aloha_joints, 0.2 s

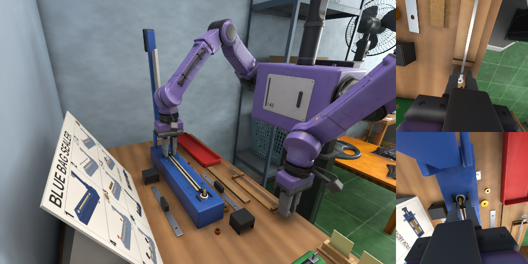R joints 134 -7 12 88 9 -53 121, 548 -136 880, 0 0 -100, -100 0 0, 20. L joints 146 33 11 138 -66 -40 -16, 341 234 828, 0 -1 -100, -100 0 0, 20. Torso joints 705. Base. Camera 788 493 1231, -46 -81 -37, -87 49 3
[2.551, 0.574, 0.193, 2.403, -1.159, -0.690, -0.272, 0.21, 2.343, -0.116, 0.201, 1.538, 0.153, -0.932, 2.106, 0.21, 0.705, 0.000, 0.000, 0.000]

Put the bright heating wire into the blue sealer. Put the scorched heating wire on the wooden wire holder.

[2.549, 0.572, 0.196, 2.402, -1.157, -0.689, -0.271, 0.00, 2.342, -0.114, 0.201, 1.536, 0.153, -0.934, 2.104, 0.00, 0.705, 0.000, 0.000, 0.000]
